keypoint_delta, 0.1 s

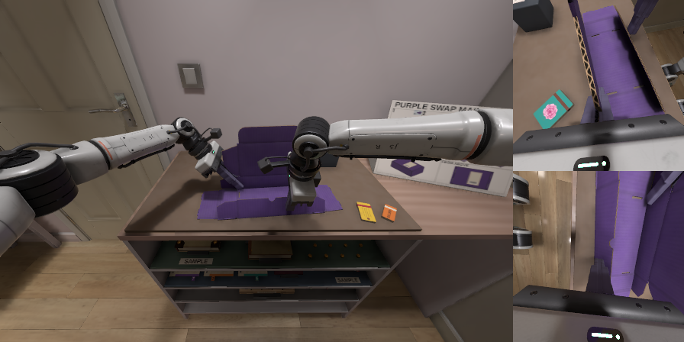R 101 385 353, 0 97 25, 3 -25 97, 0. L -62 402 471, 61 80 1, -1 2 -100, 4. Base. Camera 436, 0 59 81, 100 0 0

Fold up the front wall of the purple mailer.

R501505501501501494501499503 L508507497496503495497504486 B500500500
